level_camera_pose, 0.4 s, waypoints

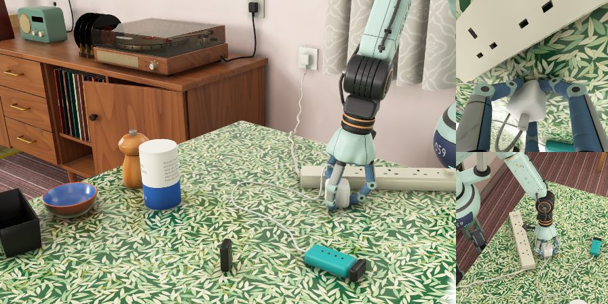R 209 498 945, -16 99 1, 41 8 -91, 38, tips 0 -26 145, 19 11 142, -29 16 146. Camera 511, -1 38 92, 100 3 0
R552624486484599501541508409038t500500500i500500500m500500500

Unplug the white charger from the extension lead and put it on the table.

R552623487490599500541504409035t500498500i501501501m499501500
